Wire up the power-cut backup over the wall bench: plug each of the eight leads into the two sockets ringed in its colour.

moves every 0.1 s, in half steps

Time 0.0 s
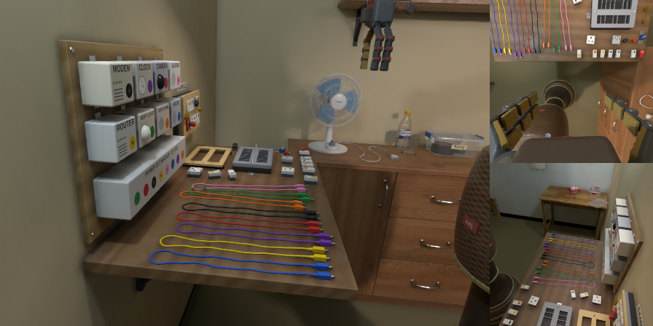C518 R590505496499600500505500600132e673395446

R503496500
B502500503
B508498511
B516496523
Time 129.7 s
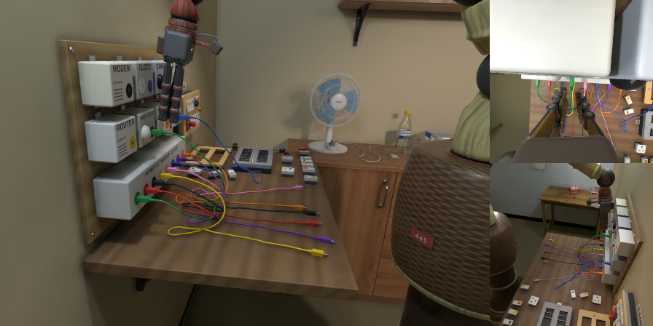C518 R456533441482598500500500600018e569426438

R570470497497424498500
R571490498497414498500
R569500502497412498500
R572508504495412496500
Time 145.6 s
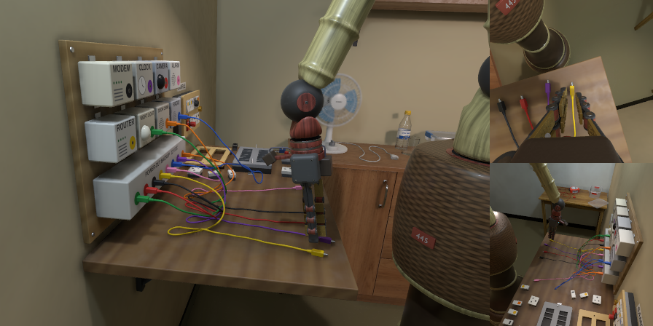C518 R540587404518598493465500406018e579429420

R499502502
R496508502498498499500
R495514504
R496520502
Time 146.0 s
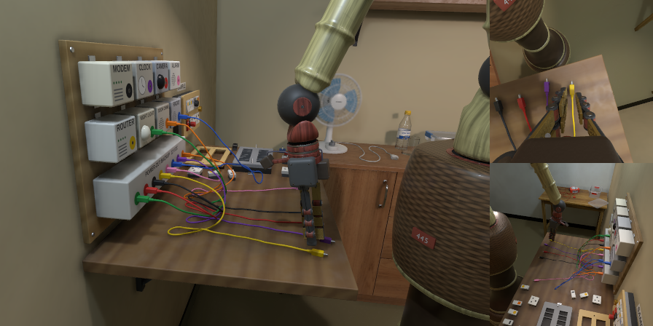C518 R539590404518598493466500406018e577430420

R497524500500500500500
R502526501
R502522501
R502516501
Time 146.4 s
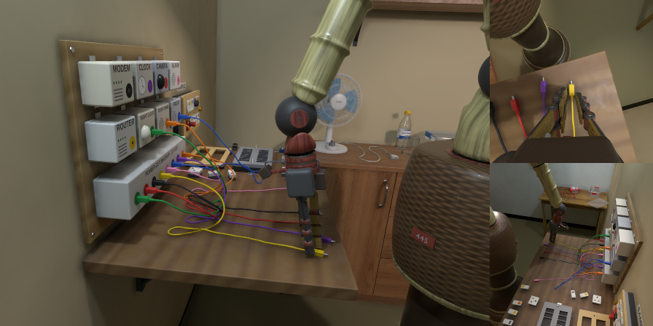C518 R538595404519598493466500406018e574435420

R502506501
hold
hold
R502500501500500500482
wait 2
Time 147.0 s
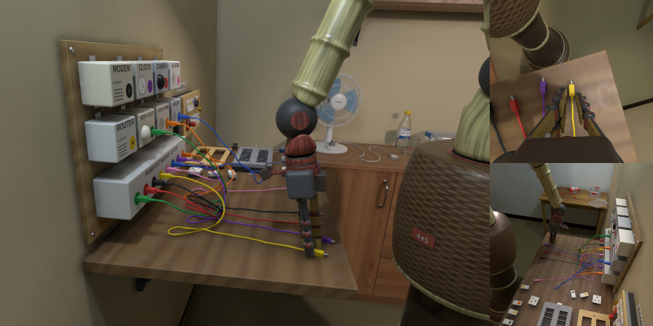C518 R538595404519598494466500406018e574435419

hold
hold
hold
hold
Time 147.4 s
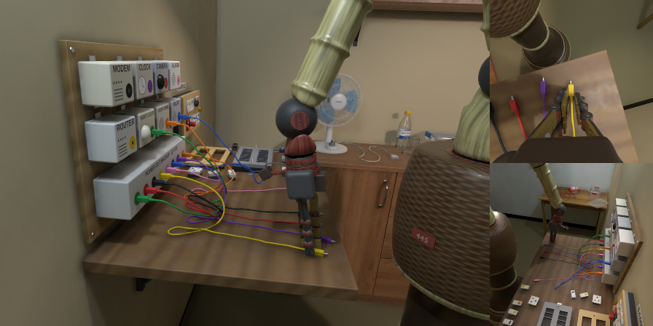C518 R538596404519598494466500406012e574435419

hold
hold
hold
hold
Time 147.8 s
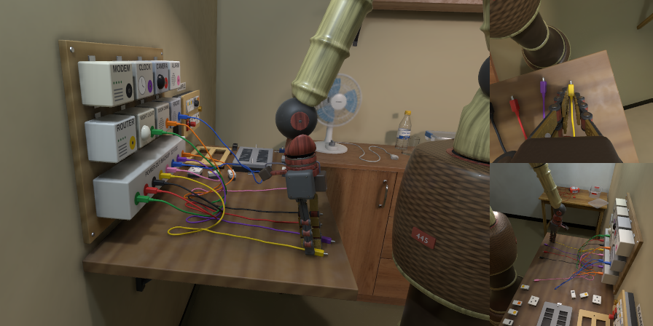C518 R538596404519598494466500406011e574435419

hold
R500480500
R498460499
R494430501
R490410503500502500500
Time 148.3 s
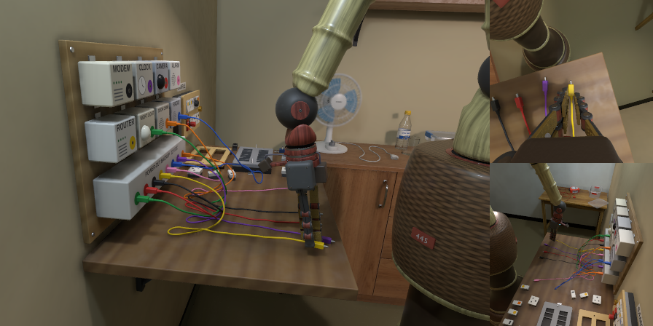C518 R538589404518598493466500406011e577430420

R476388505500508500500
R462378504501518498500
R448378506501536498500
R442390507501554498500
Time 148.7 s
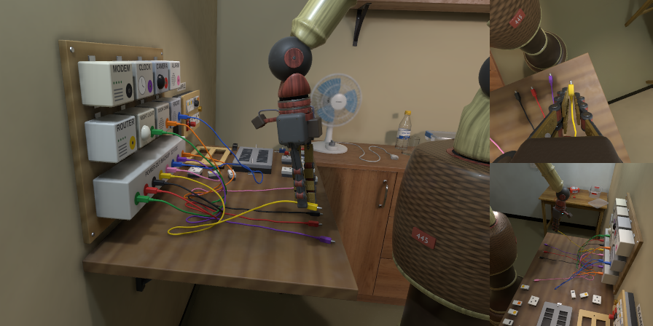C518 R532568405517598492458500409011e587419424

R440406507500570500500
R440422507500578500500
R441436506500582500500
R444446505500582500500
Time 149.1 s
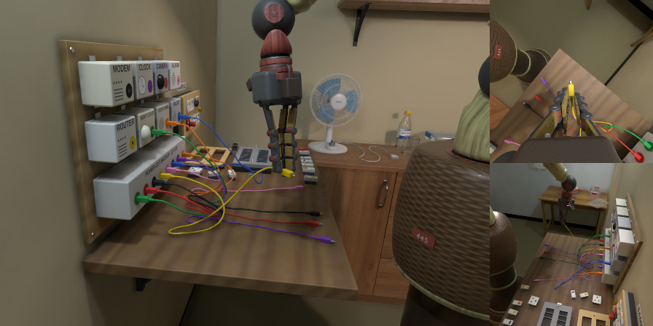C518 R518549406510598484415500447011e591414428

R446454505502584501500
R448460506502584501500
R451466506502584501500
R451470506502584501500
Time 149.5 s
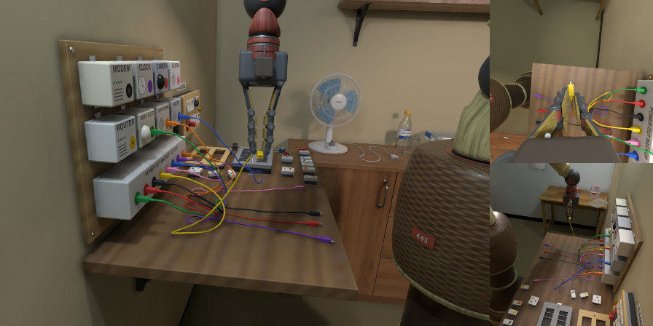C518 R507541407500598481400500505011e592412429

R451474506502584501500
R448478506502584501500
R450484507502584501500
R448484506502586501500
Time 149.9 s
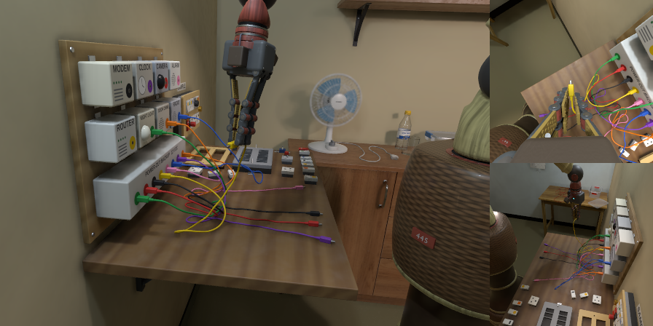C518 R496537409489598486420500560011e591412429

R445488506502586501500
R442492507502584501500
R435498506500584503500
R428502509500582503500
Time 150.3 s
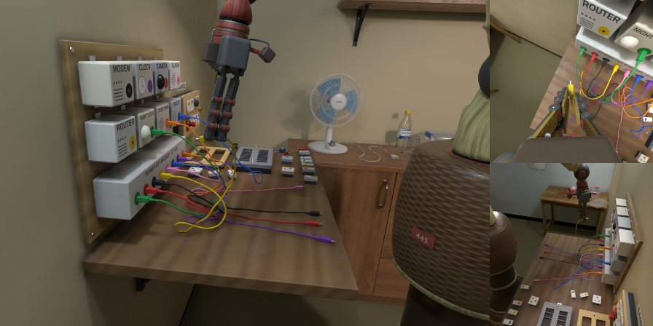C518 R483535410483598495469500595011e585415426

R417510510500570500500
R409514512500554500500
R412516511500532503500
R427514510500514503500
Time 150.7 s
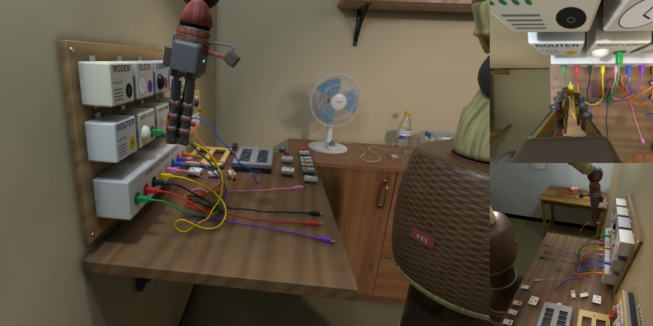C518 R464539412483599502508500600011e571426424

R450508507
R469502504
R486498502
hold
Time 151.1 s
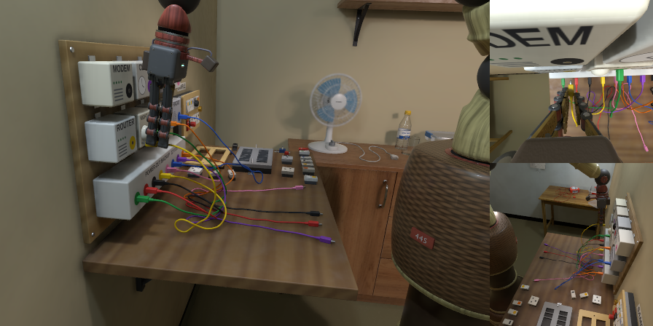C518 R456541413483598502510500600011e565431424

hold
hold
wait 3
R504496498
hold
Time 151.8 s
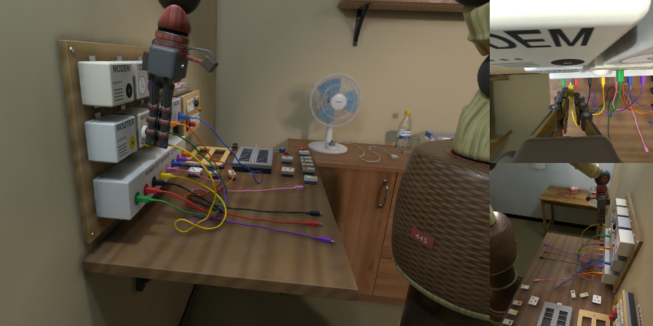C518 R456541413482598502509500600011e565431424

hold
hold
R493496500
R480496500499500502500
R477498500
